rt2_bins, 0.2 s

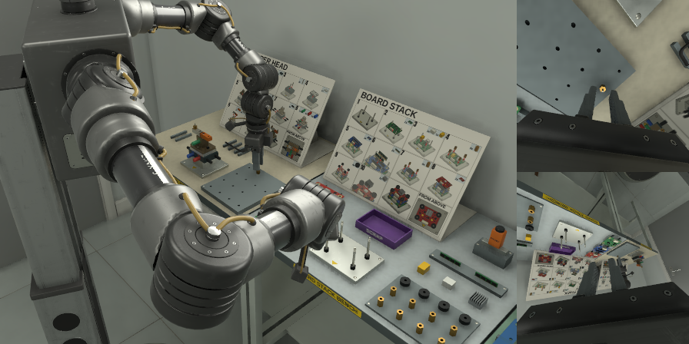R 400 -310 1107, 19 68 -71, -97 26 -1, 21. L 480 270 910, 0 0 -100, 57 82 0, 24. Base. Camera 97 -1057 1774, 23 81 -54, 96 -29 -1

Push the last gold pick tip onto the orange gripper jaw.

0 128 128 128 128 128 128 206 128 128 118 128 128 128 198 128 128 128
